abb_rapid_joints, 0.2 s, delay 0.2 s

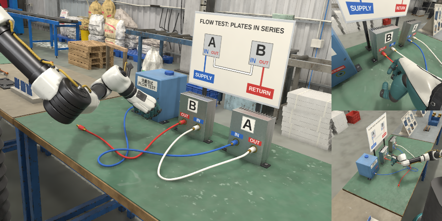R joints -10 50 100 7 -69 120, 421 -567 906, 50 3 -86, -3 -100 -5, 15, tips 17 26 106, 17 67 107, 6 44 74, -10 40 66, -21 39 59. Torso joints 399. Base. Camera -757 -823 1347, 93 15 -33, 18 -98 7
MoveAbsJ [-9.9,49.9,99.6,6.8,-69.1,119.8], vmax, fine, tool0;
g_MoveTo 14.5;
Set_thumb [17.2,26.0,106.1];
Set_index [17.3,67.5,107.5];
Set_middle [6.4,43.5,74.5];
Set_ring [-9.8,40.4,65.9];
Set_little [-21.0,39.3,59.3];
Set_torso [398.8];
Set_base [0.0,0.0,0.0];

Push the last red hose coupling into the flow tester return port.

MoveAbsJ [-15.7,44.9,107.6,1.8,-61.0,109.0], vmax, fine, tool0;
g_MoveTo 15.0;
Set_thumb [17.4,25.6,106.1];
Set_index [17.3,67.4,107.5];
Set_middle [6.4,43.3,74.1];
Set_ring [-10.0,40.4,65.3];
Set_little [-21.6,39.0,59.5];
